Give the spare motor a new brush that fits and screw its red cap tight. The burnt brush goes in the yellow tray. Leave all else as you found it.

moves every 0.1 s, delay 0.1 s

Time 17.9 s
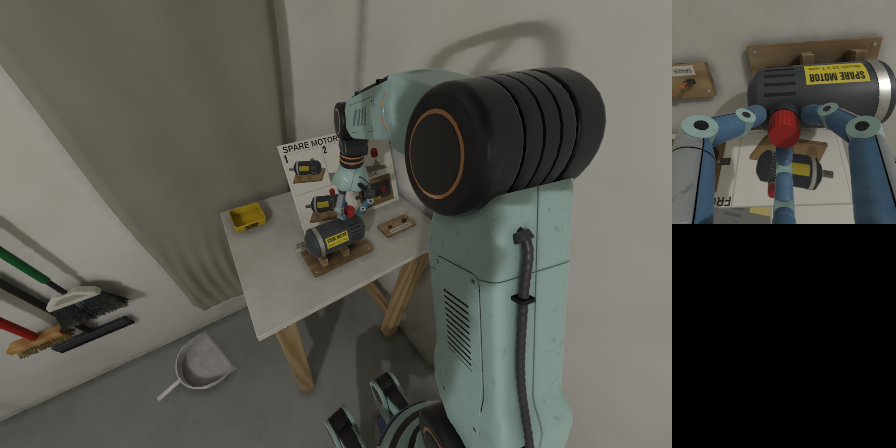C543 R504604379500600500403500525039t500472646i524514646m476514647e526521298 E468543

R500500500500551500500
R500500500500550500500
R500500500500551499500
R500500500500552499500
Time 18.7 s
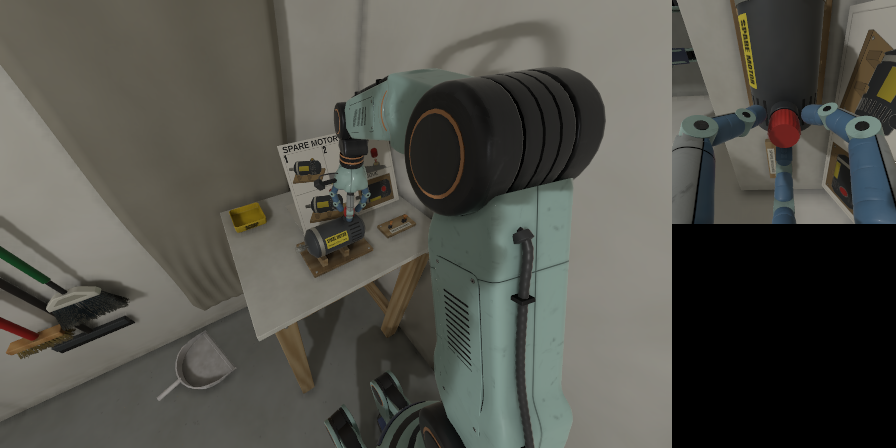C543 R504604379500600500522500597039t500472646i524514646m476514647e526521298 E468543

R500500500500552500500
R500500500500551500500
R500500500500551500500
R500500500500551499500
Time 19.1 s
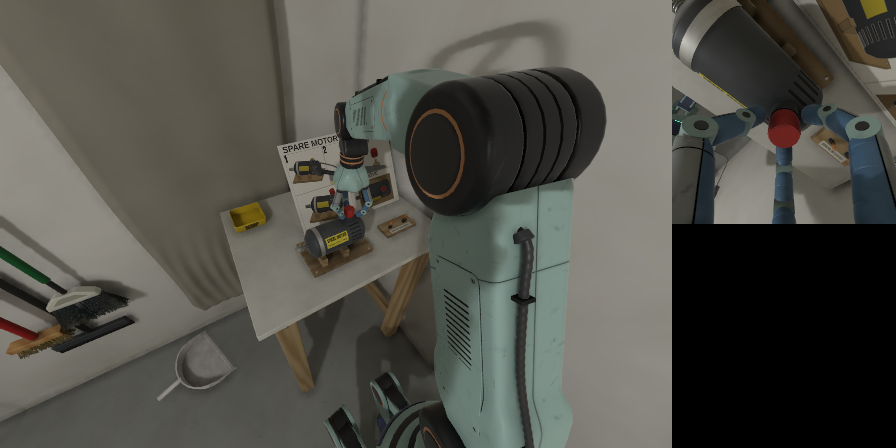C543 R504604379499600500589501545039t500472646i524514646m476514647e526521298 E468543

R500500500500552499500
R500500500500550500500
R500500500501551500500
R500500500501551499500
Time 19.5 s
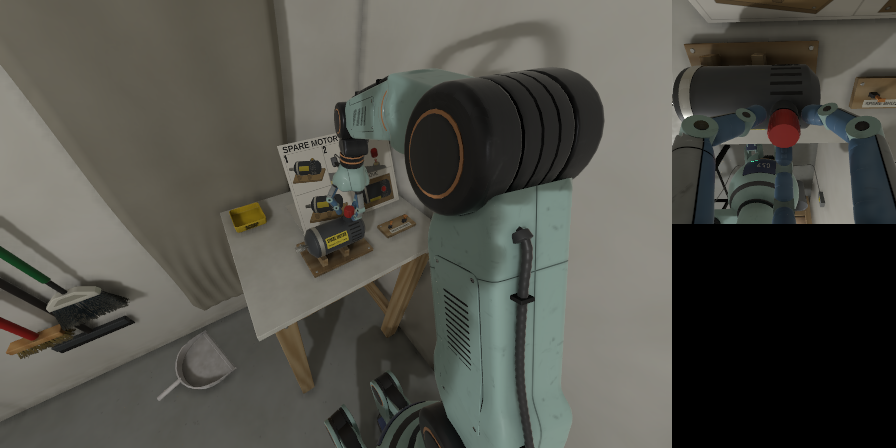C543 R504605379500600500598500479039t500472646i524514646m476514647e526521298 E468543

R500500500500551499500
R500500500500550500500
R500500500500541500500
R500500500500530500500
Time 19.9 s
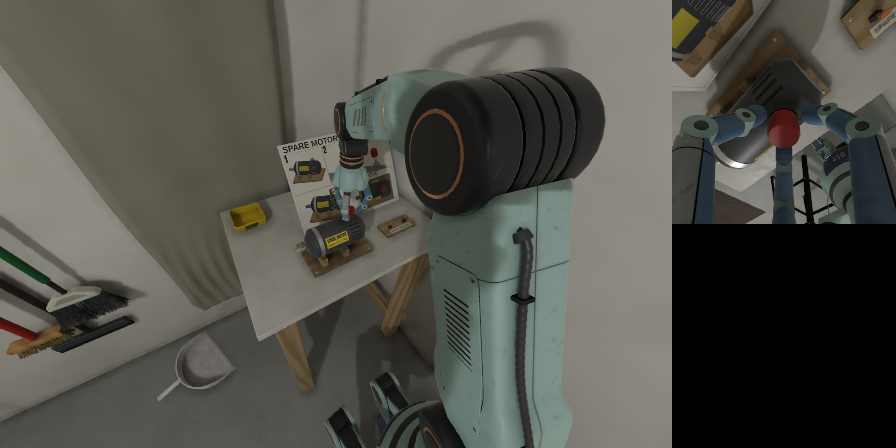C543 R504604379500600500560500420039t500472646i524514646m476514647e526521298 E468543

R500500500500517500500
hold
hold
Rt500504500i496498500m504497500
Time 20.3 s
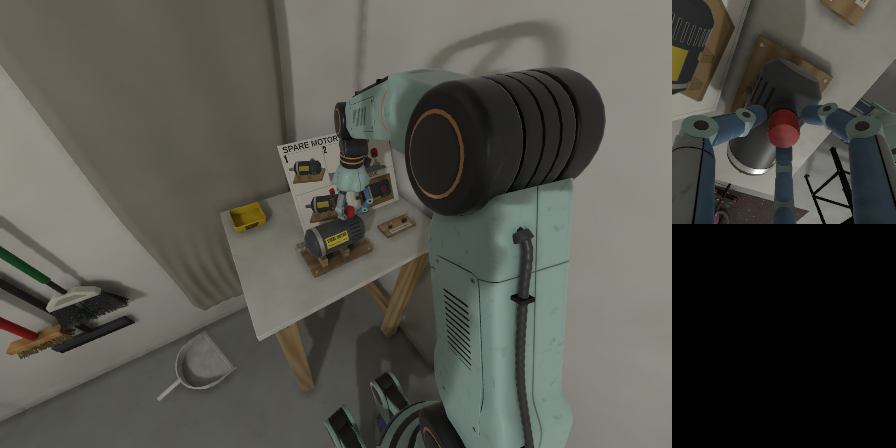C543 R504604379500600500547500412039t500472646i524514646m476514647e526521298 E468543

R499500500500499499500
Rt500504500i496498500m505497500
R500500500500499500500t500504500i496497500m505498500
R500500500500498500500t500504500i496497500m505498500
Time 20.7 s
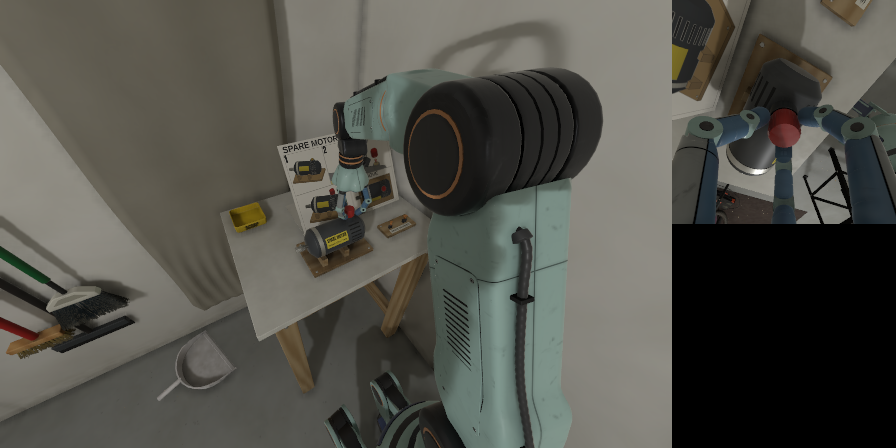C543 R504604379500600500548500412029t500477646i520512647m481511647e526521298 E468543

R500500500500497500500t500504501i496497500m501500500
R500500500500490500500t500505498i492495496m509495496
R500500500500481500500t500517491i477487486m524486485
R500500500500467500500t500523486i471483479m530483478
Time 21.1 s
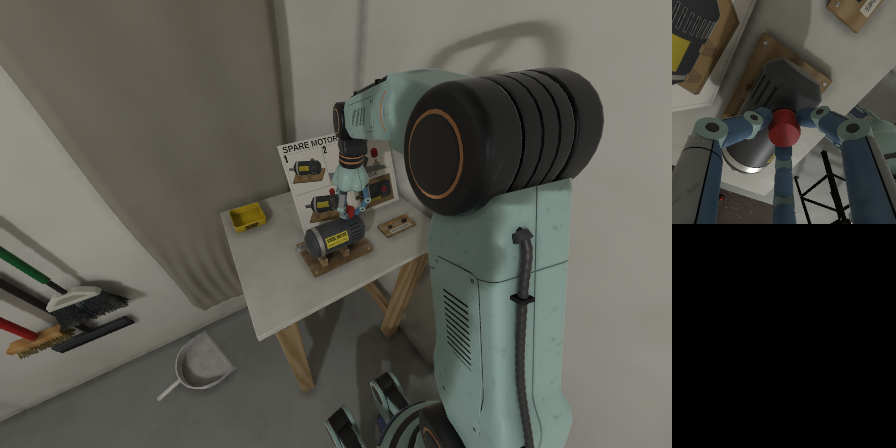C543 R504605379500600500567500425024t500480646i517511646m483509646e526521298 E468543

R500500500500456501500t500522488i473483481m529484480
R500499500499450501500t500522487i472482479m531484478
R500499499499449500500t500524486i469480476m534483475
R500499499500450500500t500527483i466478472m537481470
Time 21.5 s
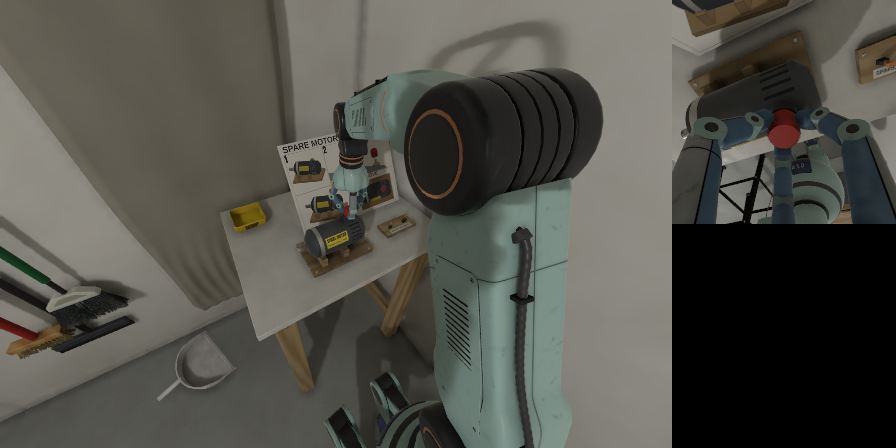C543 R504605379500600500600500491023t500481645i516511646m483509646e526521298 E468543

R500499499500449501500t500529482i465477470m538480468
R500499500500448501500t500528482
R500499500500449500500
R500499500499450500500
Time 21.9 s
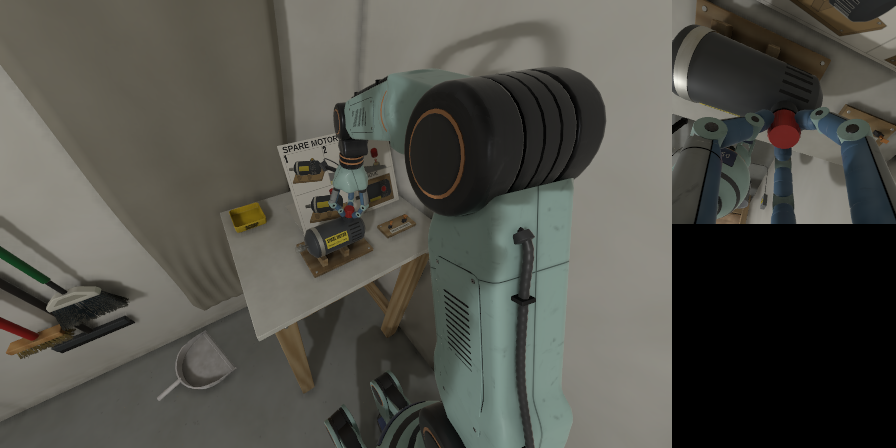C543 R504605379500600500577499564022t500481645i516511645m483509646e526521298 E468543

R500499500499449500500
R500499499500449501500
R500499499500449501500
R500499500499450500500
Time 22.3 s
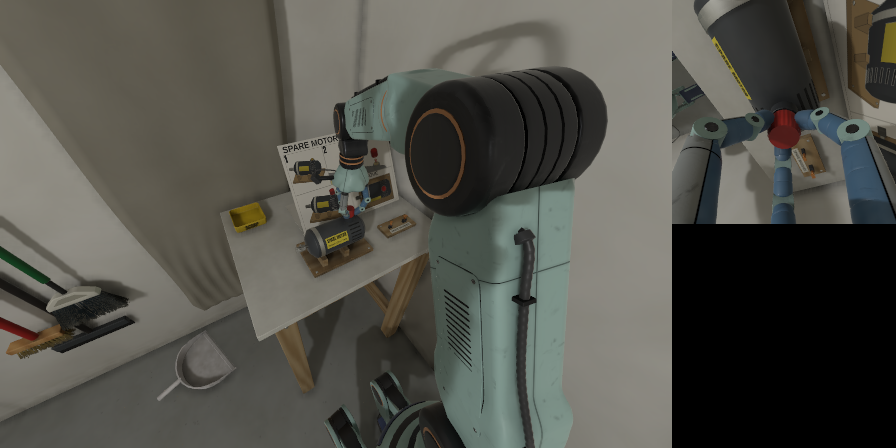C543 R504605379500600501520499598022t500481645i516511645m483509646e526521298 E468543

R500499500499449500500i466477470m539481468
R500499499499449500500
R500499499499450500500
R500499500499449500500
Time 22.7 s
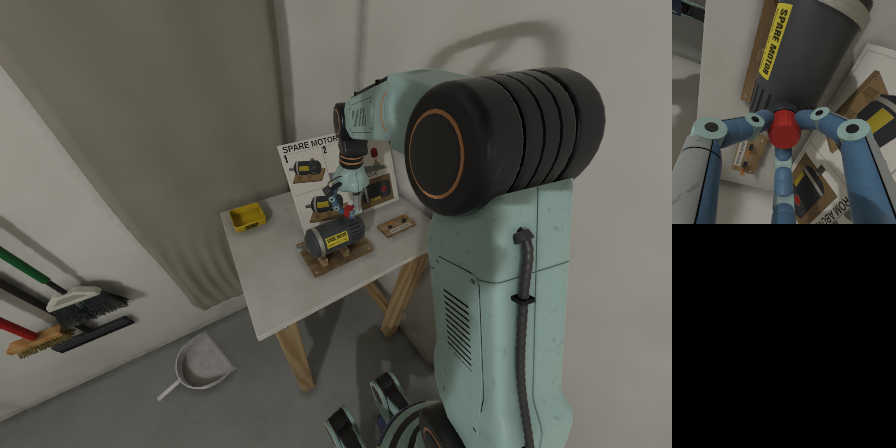C543 R504605379500600500438500578022t500481645i516511645m483509646e526521298 E468543

R500499499500449500500
R500498499500450501500
R500499499499450500500
R500499499499450500500
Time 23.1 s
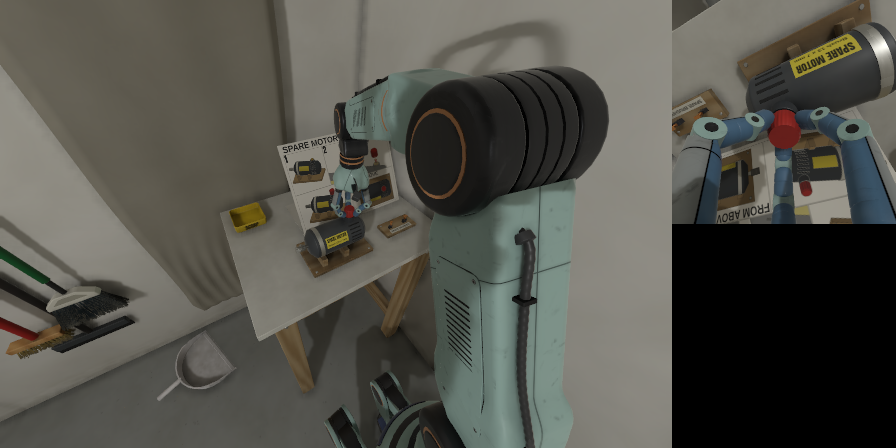C543 R504605379500600500403500523022t500481645i516511645m483509646e526521298 E468543

R500499499499449500500
R500499499499448500500
R500499499500448500500
R500499499500449500500
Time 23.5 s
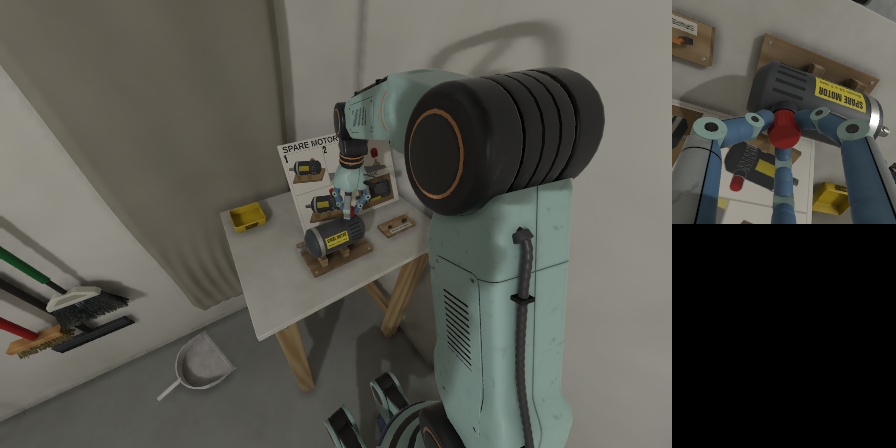C543 R504605379500600500415500447022t500481645i516511645m483509646e526521298 E468543

R500499499500450500500
R500499499499449500500
R500499499499450500500i466476470m539482468
R500499499500459500500
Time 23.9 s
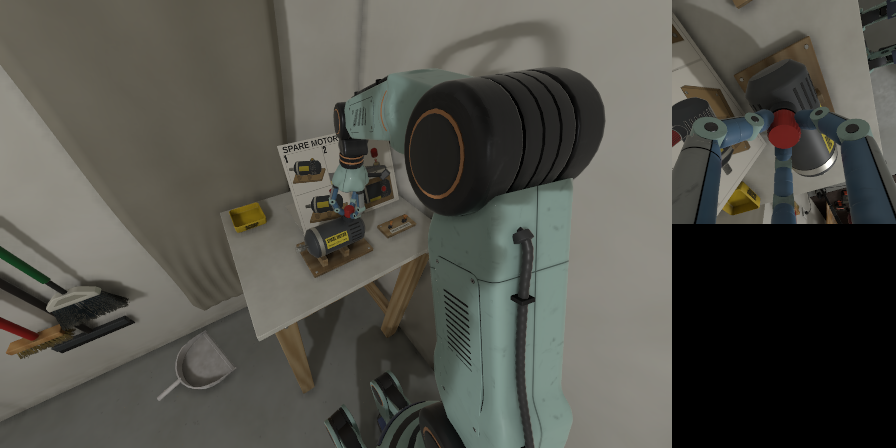C543 R504605379500600500475500403022t500481645i516510645m483509646e526521298 E468543

R500499499500470500500
R500499499500484500500
R500499500500495500500
Rt500527484i467479473m536483472
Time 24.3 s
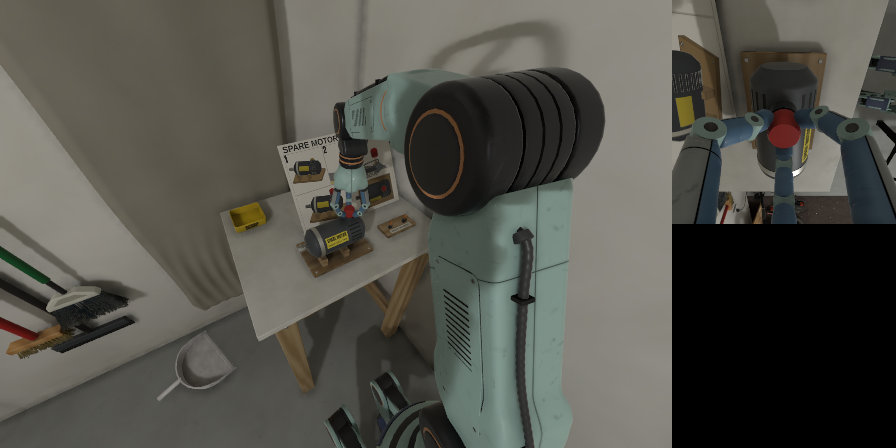C543 R504604379500600500503500400023t500480645i517510646m484509646e526521298 E468543

Rt500521489i473482481m530487480
Rt500520489i474483482m529487481
hold
R501498499
hold
Rt500522488i472482480m530486479
Rt500525486i469480476m533484475
Rt500528483i466479472m536482471
Rt500529482i464478470m538481469
Rt500516493i480488488m522490488
Rt500499500i500500501m500500501
R500498500500506500500t500498500i502501500m498501500
R500499500500515500500t500496500i503502500m497502500
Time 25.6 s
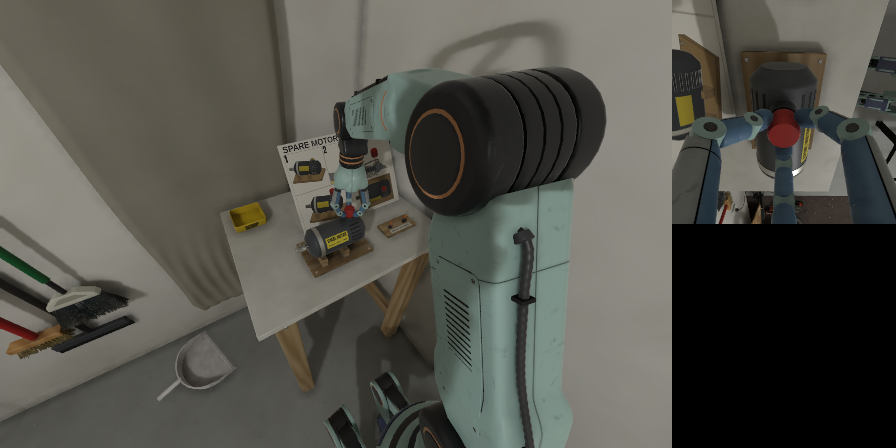C543 R504604379500600500502500400026t500478646i518510647m482509647e526521298 E468543

R500500500500527500500t500497499i503502499m497502499
R500500500500541499500
R500500500501549499500t500499500i503502500m497502500
R500500500501551500500t500499501m497502500
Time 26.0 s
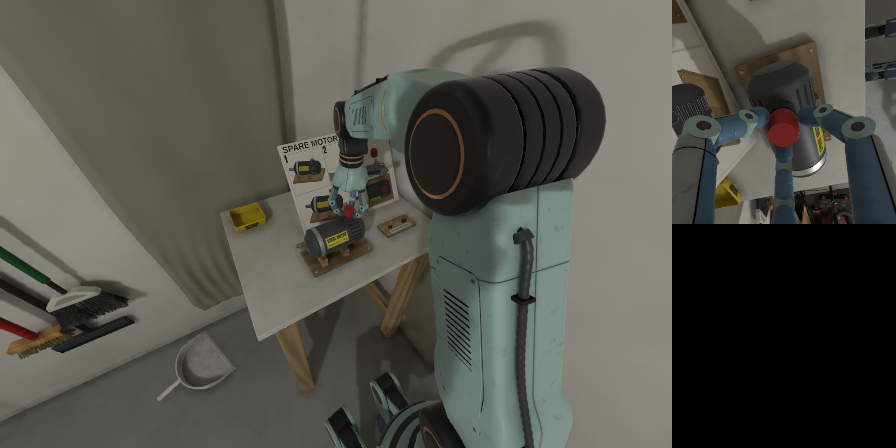C543 R504604379500600500454500411033t500475645i521512646m480512646e526521298 E468543

R500500500500550500500t500498501
R500500500500551500500m498501500
R500500500500551500500
R500500500500551500500
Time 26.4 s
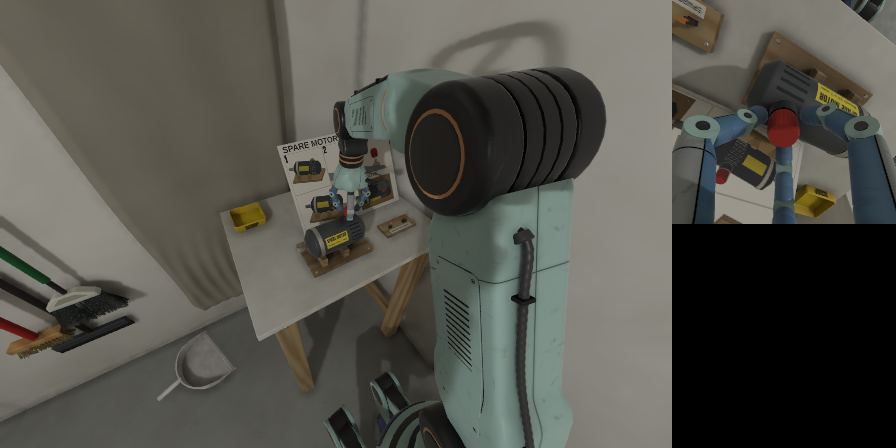C543 R504604379500600500405500468037t500473646i523513646m477513646e526521298 E468543

R500500500500551499500
R500500500500551499500
R500500500501551500500i501501500
R500500500501551500500
